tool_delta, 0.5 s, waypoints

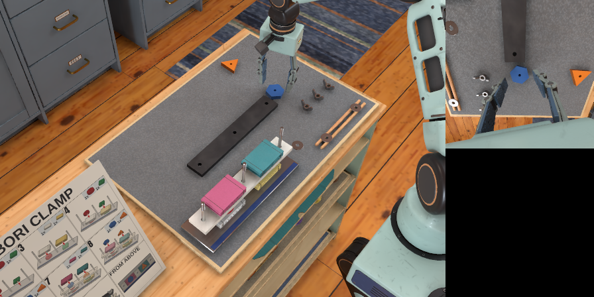R 149 1002 1022, 0 100 0, -91 0 42, 65. Base. Camera 1064, 0 79 62, 100 0 0

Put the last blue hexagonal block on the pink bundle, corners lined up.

R501500526500500500494 B500500500
